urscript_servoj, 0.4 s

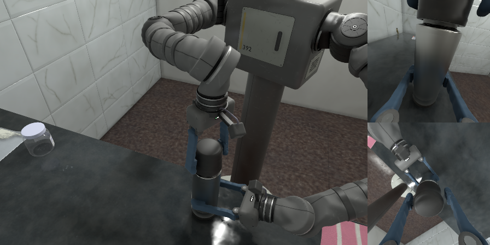R joints 90 -5 -79 67 -138 125 129, 536 121 230, 0 0 -100, 98 -19 0, 87. L joints 49 56 -79 94 -26 38 -119, 537 117 82, 27 -94 -22, -96 -28 0, 72. Camera 893 377 694, -57 -53 -63, -68 73 -1
servoj([1.5765, -0.0829, -1.3832, 1.1725, -2.4000, 2.1732, 2.2560]) # right
rq_move(75) # right
servoj([0.8555, 0.9759, -1.3743, 1.6420, -0.4476, 0.6634, -2.0777]) # left
rq_move(107) # left

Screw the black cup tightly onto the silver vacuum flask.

servoj([1.6440, -0.0736, -1.4878, 1.1734, -2.2273, 2.0558, 1.3471]) # right
servoj([0.8602, 0.9772, -1.3787, 1.6439, -0.4509, 0.6619, -2.0718]) # left
rq_move(127) # left
